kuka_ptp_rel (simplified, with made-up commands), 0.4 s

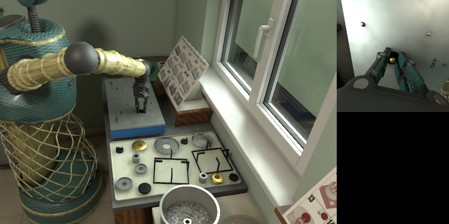R joints 121 23 57 119 -71 -60 -24, 585 24 103, 0 0 -100, -96 -29 0, 22. Torso joints 554. Base. Camera 982 -1243 1006, -16 81 -57, 97 23 5

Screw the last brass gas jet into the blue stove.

PTP_REL {A1 -3.31, A2 1.67, A3 3.84, A4 0.00, A5 -2.75, A6 -3.96, A7 -41.39}
